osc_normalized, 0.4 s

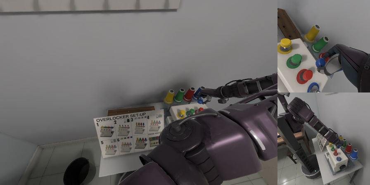R 90 -600 291, 0 0 -100, 95 -31 0, 13, tips 13 21 104, 13 56 105, 6 37 54, -9 36 48, -18 35 43. Base. Head -45 46. Camera 106 -61 752, 49 -49 -72, -71 -71 0

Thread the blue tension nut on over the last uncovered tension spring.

[-0.348, -0.162, -0.148, 0.002, -0.008, -0.135, 1.00, 0.000, 0.000, 0.000, 0.001, -0.007, 0.000, 0.000, 0.000, 0.000, 0.000, 0.000, 0.000, 0.000, 0.000, 0.000, 0.000, 0.000, 0.000, 0.000, 0.000]
